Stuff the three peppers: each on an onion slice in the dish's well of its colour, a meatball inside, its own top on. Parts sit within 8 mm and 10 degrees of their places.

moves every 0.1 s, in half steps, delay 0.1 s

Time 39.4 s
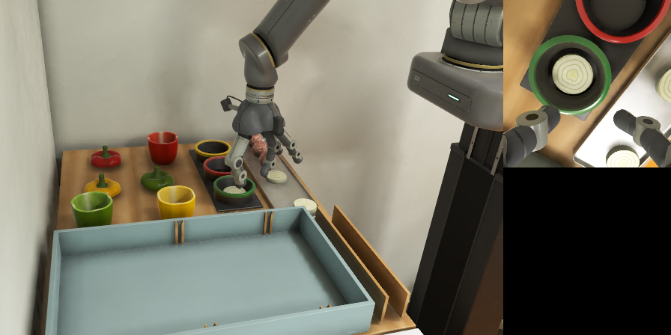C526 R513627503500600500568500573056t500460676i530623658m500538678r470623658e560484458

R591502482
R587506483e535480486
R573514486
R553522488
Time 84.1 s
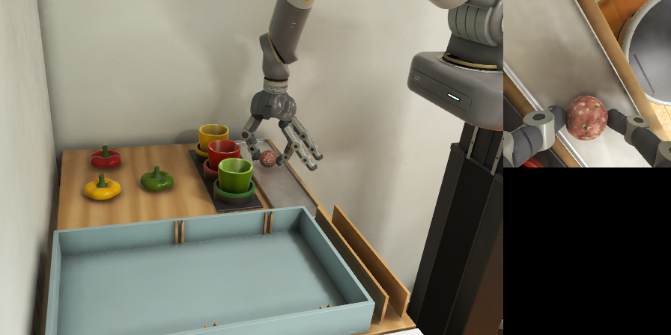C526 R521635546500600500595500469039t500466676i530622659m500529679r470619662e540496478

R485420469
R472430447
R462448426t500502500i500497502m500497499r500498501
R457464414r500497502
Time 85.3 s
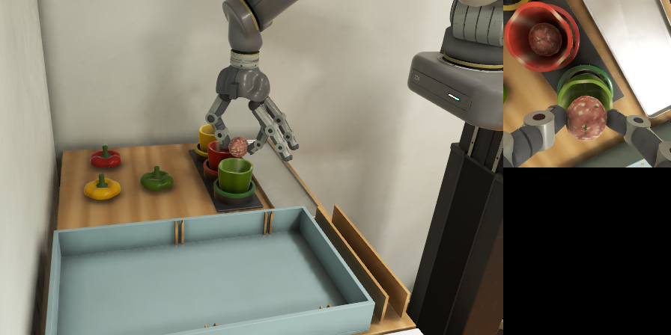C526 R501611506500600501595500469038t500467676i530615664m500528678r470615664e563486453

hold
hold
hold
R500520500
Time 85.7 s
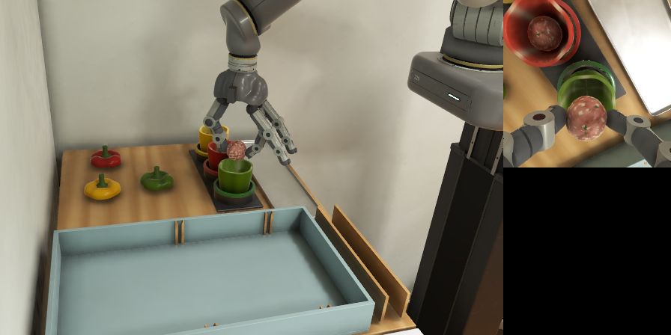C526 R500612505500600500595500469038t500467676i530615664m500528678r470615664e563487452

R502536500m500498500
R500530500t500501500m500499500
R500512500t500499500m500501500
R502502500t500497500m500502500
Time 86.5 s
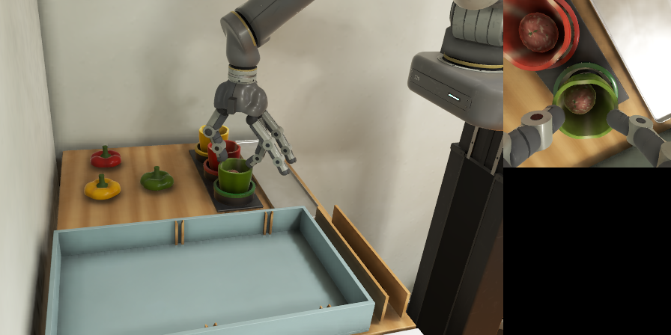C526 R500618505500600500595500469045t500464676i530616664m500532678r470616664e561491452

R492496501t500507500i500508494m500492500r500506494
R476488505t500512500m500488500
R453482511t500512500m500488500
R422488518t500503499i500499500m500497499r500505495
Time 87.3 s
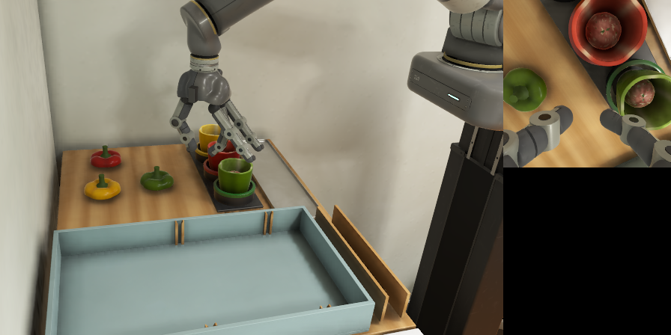C526 R478615510501600500595499469027t500473676i530621660m500523678r470622660e549498461

R402514523i500503497m500498500r500501499
R424532518t500501500i500501499m500498500r500498502
R451542511t500499500i500502498m500500501r500501499
R476540505t500501500i500498501m500498500r500498502
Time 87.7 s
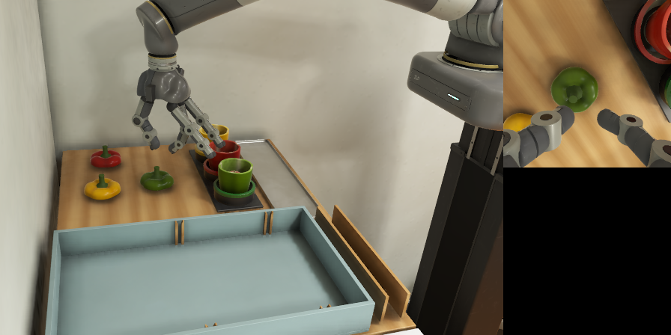C526 R457618515501600500595499469023t500475675i530623658m500520678r470624658e537511472

R494528501t500500501i500501499m500501500r500502498
R500514498t500502500m500501500
hold
Ri500501499r500503497
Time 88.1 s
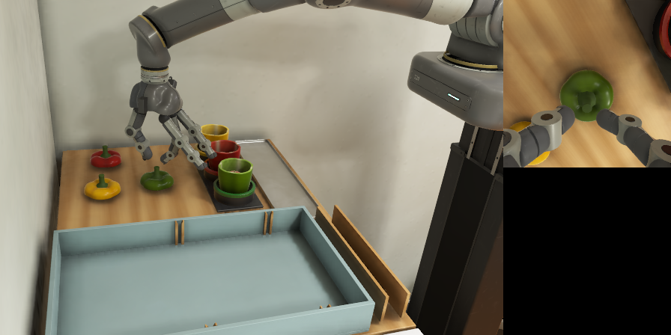C526 R454625515500600500595500469022t500475676i530624658m500520678r470623659e535516475

Rt500501500
R502504500
R502520500
R500532498
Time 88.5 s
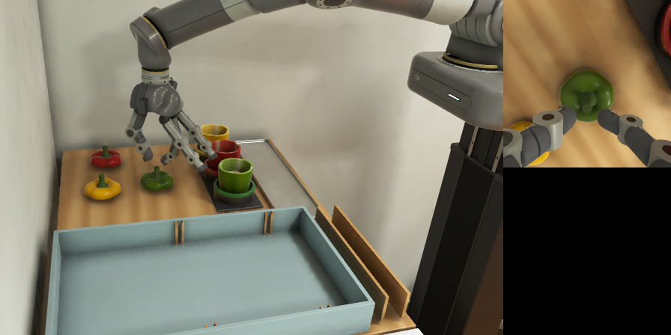C526 R454626515500600500595500469022t500476676i530625657m500521678r470622659e535516474

R500532500
R500524500t500505500m500495500r500503498
R500516500
R500506500m500495500
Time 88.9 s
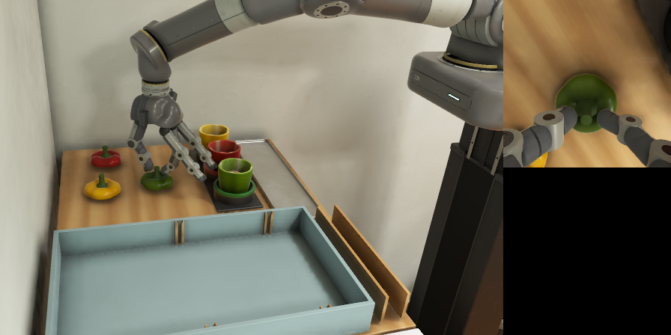C526 R454632515500600500595500469018t500478676i530625657m500519678r470623658e534521475

Rt500505500m500495500
R500500500t500504500m500495500
Rt500505500m500495500
Rt500501499i500499501m500496498r500499501
R502494500t500504498i500495505m500492496r500494505
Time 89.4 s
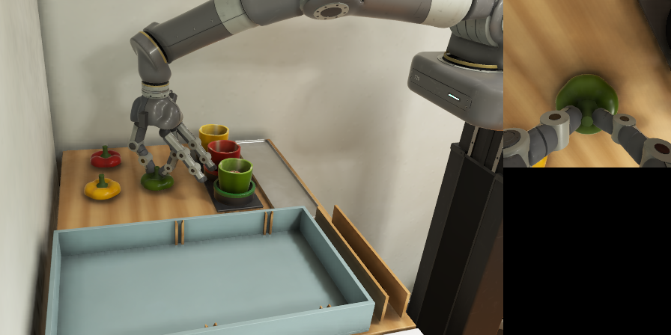C526 R454633515500600500595500469009t500483676i530625657m500515679r470625657e534521475

R502478500i500493506r500493506
R502454500500498500500t500506498i500493506m500492497r500492506
R506428499500492500500i500492506r500492506
R518416496500484500500i500492506r500492506
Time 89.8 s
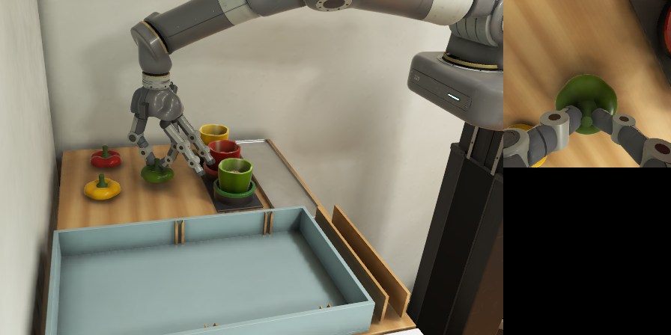C526 R454626515500600500596500471008t500483676i530618663m500514678r470617663e535517474

R537422492500476498500i500492506r500492505
R561438487500468498500i500492505r500492505e541428469
R579460484500466498500i500494504r500492505
R588476480500466498500r500493504
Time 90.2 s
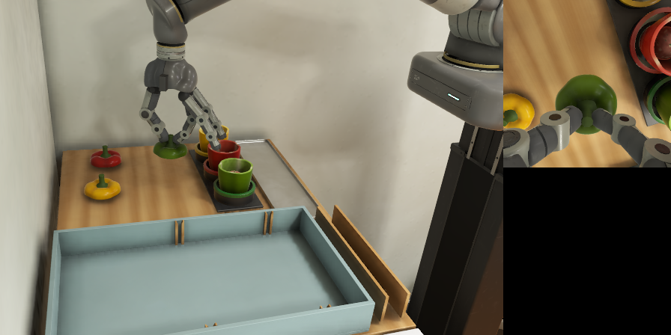C526 R465610513499600500600501491008t500483676i530608670m500514678r470607669e542501470

R592486480502466498500i500495502r500494504
R592490480502466498500i500497502
R590492480500466498500
R585494483500466498500i500496502
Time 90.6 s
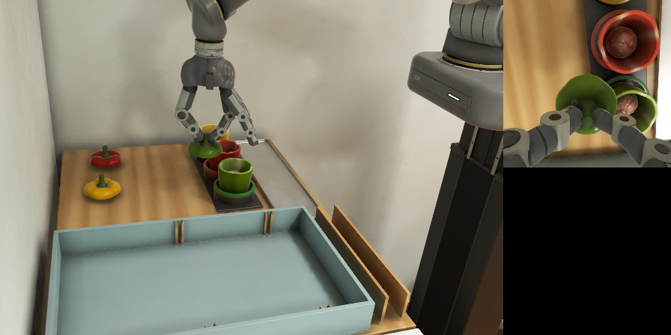C526 R485607508499600500599501517008t500483676i530604672m500514678r470601674e554486464

R571498486500466498500i500499500
R553504488502470498500
R533510492502480498500i500499500
R516512496
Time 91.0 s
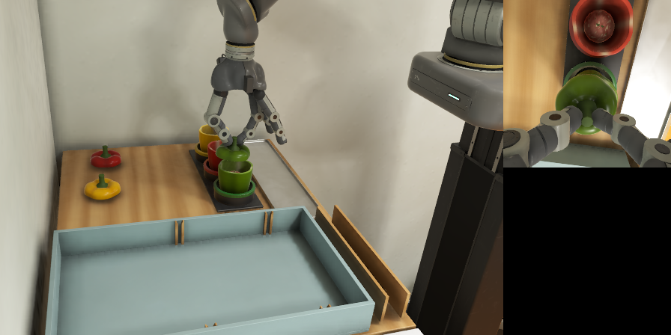C526 R499607505500600500592500540008t500483676i530602673m500514678r470601674e563476463

R506508499500498498500
hold
hold
R498516500
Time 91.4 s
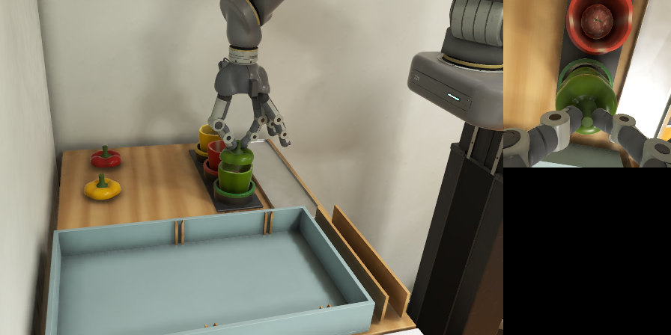C526 R500608505500600500591500542008t500483676i530600673m500514678r470601674e563475463

R498532500t500503499m500494498
R498526500t500501500m500498500
R500510500t500499500m500501500
R502502500t500498500m500502500
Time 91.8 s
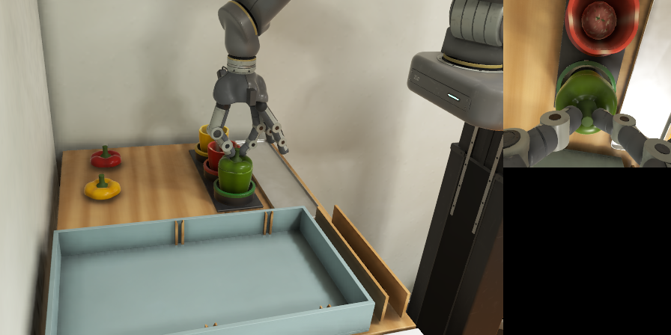C526 R500613505501600500591499542009t500483676i530600673m500515679r470601674e561478463

Rt500497500m500503500
Rt500496500m500504500
Rt500496500i500512493m500504500r500512493
Ri500518489r500516490
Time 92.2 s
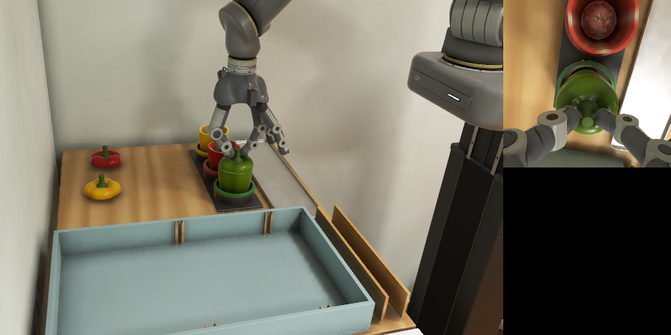C526 R500613505501600500591499542016t500479676i530600673m500518678r470601674e560478463

R500492500500498502500t500498500i500519488m500502500r500515490
R496474500504492504500i500513490r500511491
R482462498509488505500t500499500i500508494r500510492
R447470496509486505500
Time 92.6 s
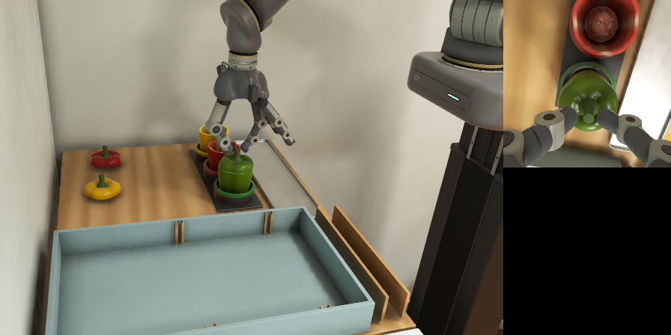C526 R499610505498600502589500546020t500477676i530620661m500521679r470618663e562477462

R415488495508486503500i500503497r500505496
R403508496508488503500
R403520494509486505500
R403524494509486507500
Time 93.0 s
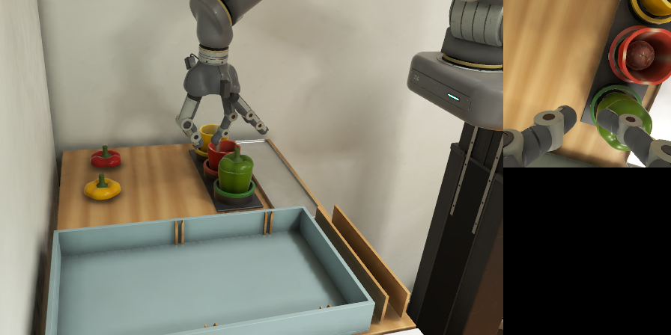C526 R481608504495600509584499554021t500477676i530624657m500521679r470625657e559483461

R403524494509486509500
R401526495507486509500
R403526494507488509500
R403526494507486509500
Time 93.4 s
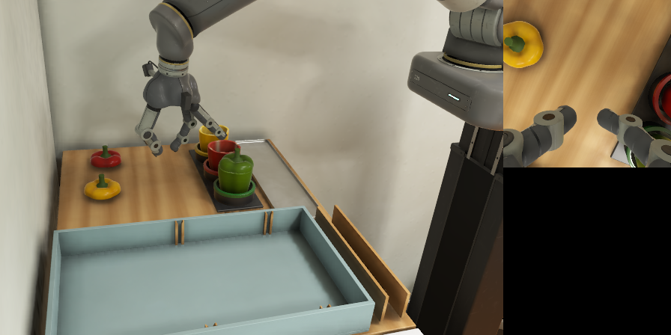C526 R459614503489598514578499563021t500477676i530624657m500521679r470625657e549497462

R403524494507486509500
R403524496505486510500
R409526498505486510500
R425526496505486510500
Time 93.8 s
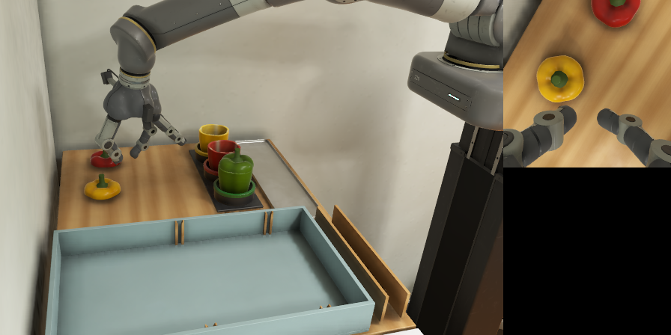C526 R437619502483597518570499571021t500477676i530624657m500521679r470625657e539512467

R443524496507486511500
R466520498507486511500
R484516500505488510500
R494508501
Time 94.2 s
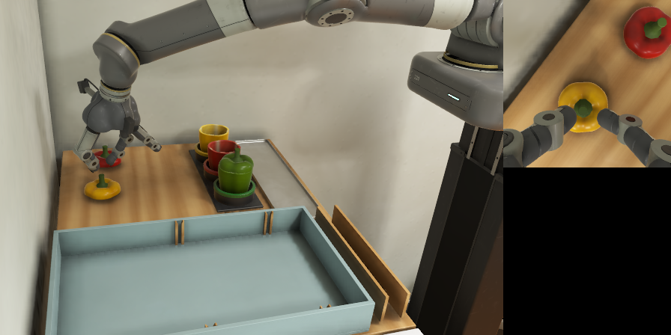C526 R427624501475594521563499578021t500477676i530624657m500521679r470625657e535523472

R498502500
hold
hold
R500516498
R500532498
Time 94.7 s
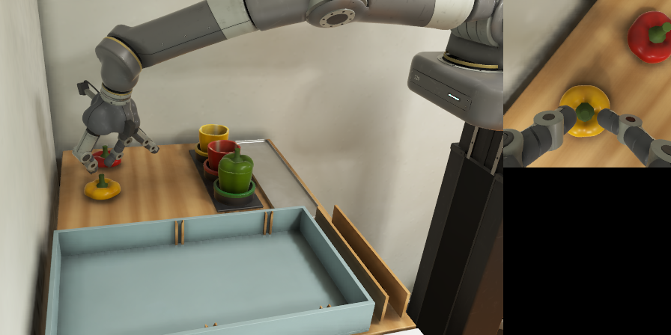C526 R426625501473594521562500579021t500477676i530624657m500521679r470625657e535523472

R500536500
R498528500t500504500m500495500
R500518500t500505500m500494500
R500508502t500505500m500494500
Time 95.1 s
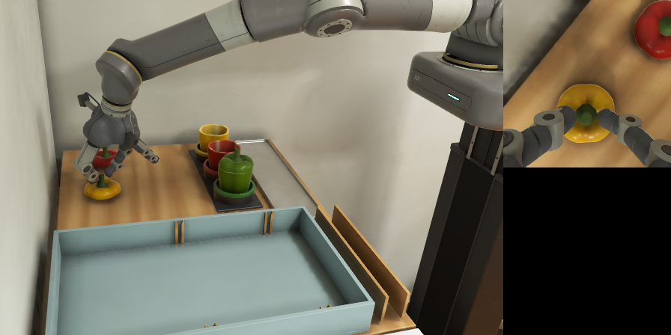C526 R426632501473594521562500579020t500477676i530624657m500520679r470625657e534528472

Rt500505500m500494500
R500500500t500505500m500494500
Rt500501500m500497499
Rt500503498i500497503m500493496r500498501
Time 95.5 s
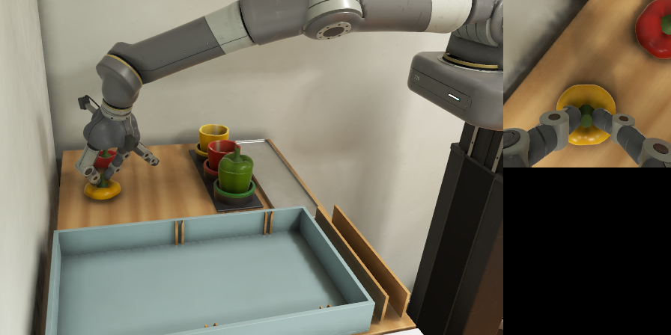C526 R426633501473594521562500579009t500482676i530624657m500514679r470625657e534529473

R502498502t500504498i500494505m500491496r500494505
R507482505t500506497i500493506m500491496r500492506
R516462514t500506498i500492506m500492497r500492506
R538450534498502500500i500492506r500492506
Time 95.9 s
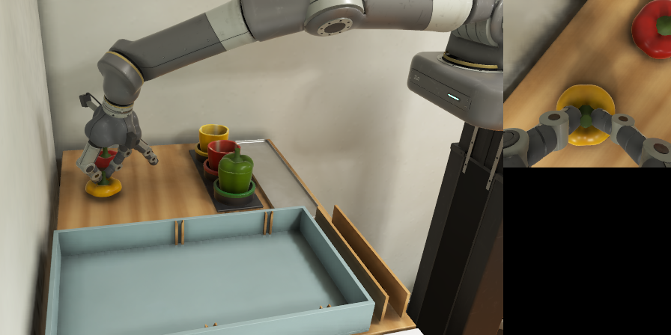C526 R427630502473594521561500579008t500482676i530619662m500513678r470618662e535527472

R562452554500508500500i500492506r500492505
R575460564500520500500i500492505r500492505
R578466566500532498500i500492505r500492505
R576468568502536498500i500492505r500493504e524468477
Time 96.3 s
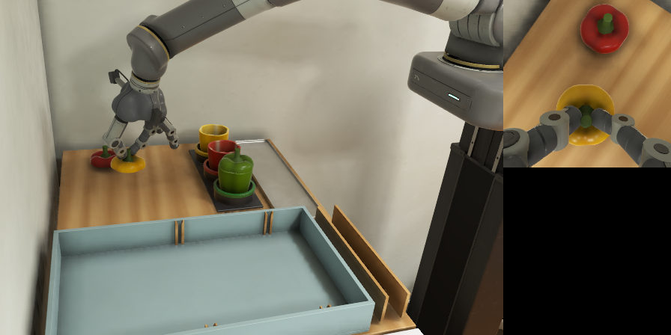C526 R441620514475594523570501572008t500483676i530609669m500513678r470609669e539511468

R574468569502538498500i500493504r500493504e522476480
R576468568500538498500e519476486
R576468568500538498500e515476490
R576468568502538498500e512478495
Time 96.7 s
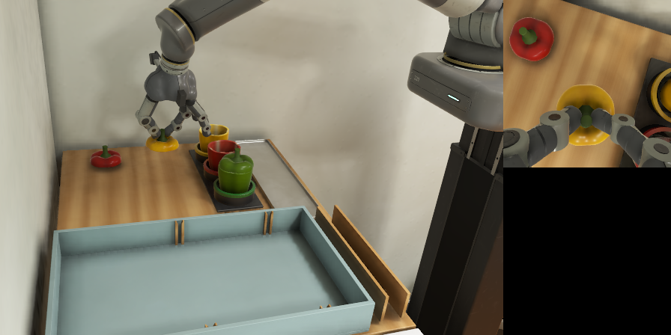C526 R458613529482594529587501550008t500483676i530601673m500513678r470602673e544503464

R576468568502538498500e512480497
R574468569502538498500
R572472569500538498500
R565484561500536498500
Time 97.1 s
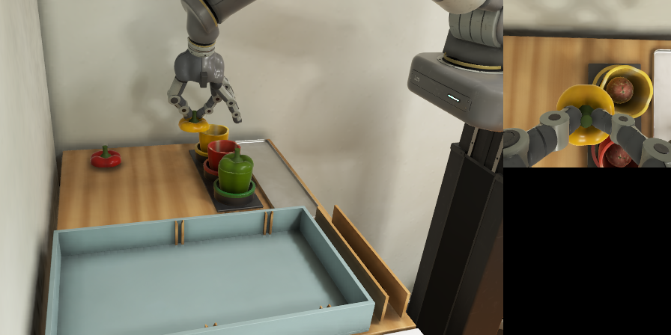C526 R475607544492594533597500523008t500483676i530601673m500513678r470601673e547497464

R554498551502536498500
R531512531502538498500
R509522511500534500500
R500516504502520500500
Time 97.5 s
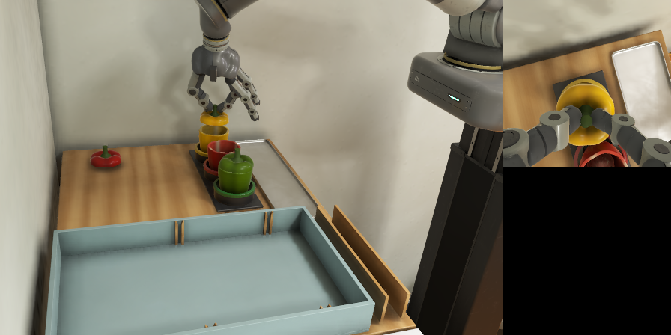C526 R485607554502594534600500495008t500483676i530601673m500513678r470601673e546499465

hold
R500500498
hold
hold
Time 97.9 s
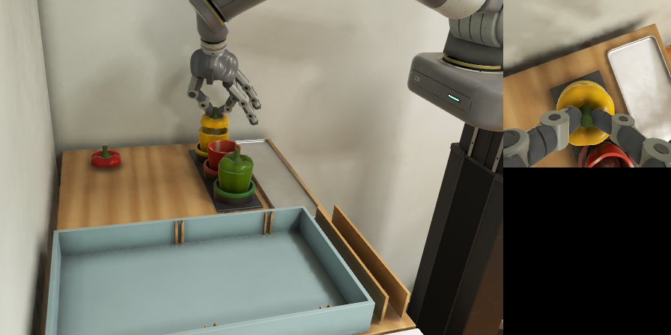C526 R485609554504594534599500489008t500483676i530601673m500513678r470601673e544503464

hold
R500516500
R500530500t500504499m500494498
R500524500t500501499m500498499
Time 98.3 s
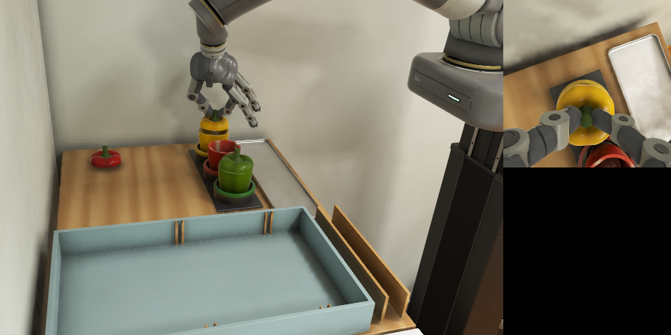C526 R485611554504594534599500489008t500483676i530601673m500513678r470601673e544504464

R500510500t500499500m500501500
Rt500498500m500502500
Rt500497500m500503500
Rt500495500m500504500
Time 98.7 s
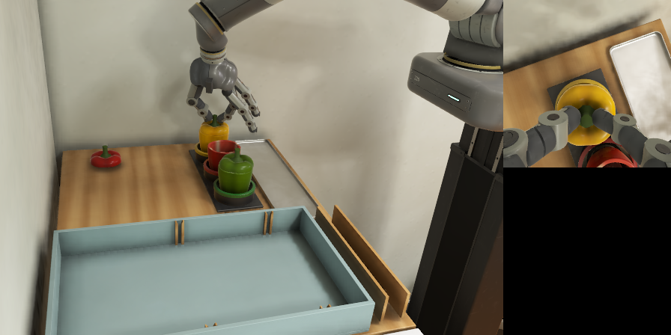C526 R485613554504594534599500489011t500481676i530601673m500515678r470601673e543506464

Ri500511493m500506500r500511493
Rt500498500i500517489m500504500r500517489
R500496500t500499500i500519488m500503500r500519488
R498480500i500514490r500514490
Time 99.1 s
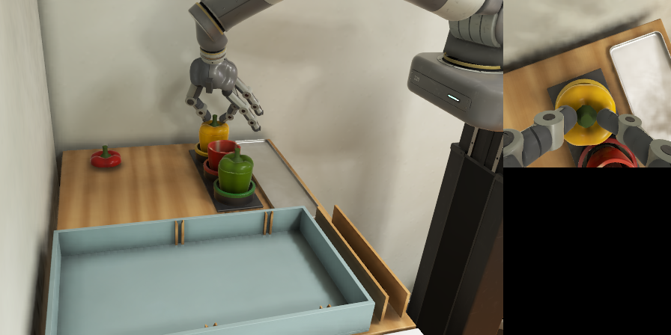C526 R485613554504594534599500489020t500477676i530613666m500521678r470613666e543506465

R490464499i500508494r500508494
R461464492500498500500r500503497
R428474484500494500500i500502498r500504496
R409492480504484500500r500503497
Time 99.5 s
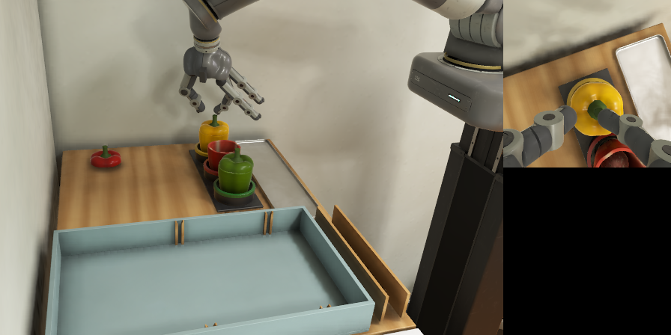C526 R479607552503594534600500491021t500477676i530624658m500521678r470622659e543504465

R405508478506474499500r500504496
R407516478506470499500i500503497
R405518478506470501500i500505496
R405518478504468504500
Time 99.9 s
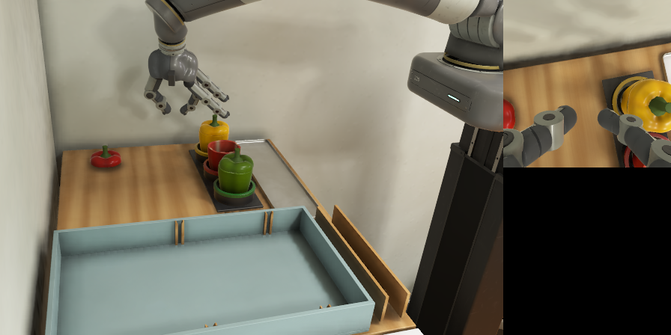C526 R457608548497592538600499509021t500477676i530621660m500521678r470622660e538512470

R405518478504468504500i500503497r500503497
R405516478506470503500
R405518478507470505500
R409524480505468506500
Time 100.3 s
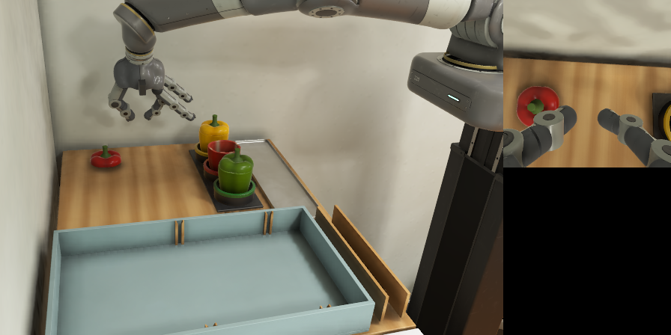C526 R436612543488591541595499532021t500477676i530625657m500521678r470621660e533521477

R415532481505468506500
R436542487505468506500r500503497
R461548490505468506500
R481540494505468508500
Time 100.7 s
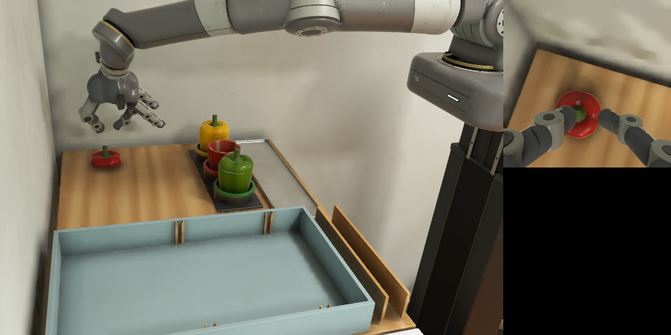C526 R420620539476589540585499553021t500477676i530625657m500521678r470621661e529532487

R494528501503470508500r500503497
R502516500500482504500
R502506500
Rr500503497
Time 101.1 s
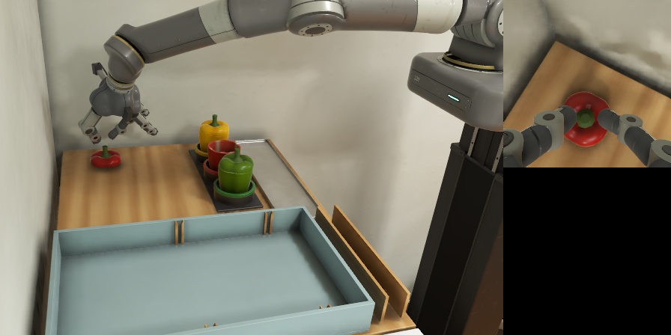C526 R418625538467587537574500567021t500477676i530625657m500521678r470619662e529531485

hold
R500502502r500503497
R500516500r500507494
R500530498
R500534500
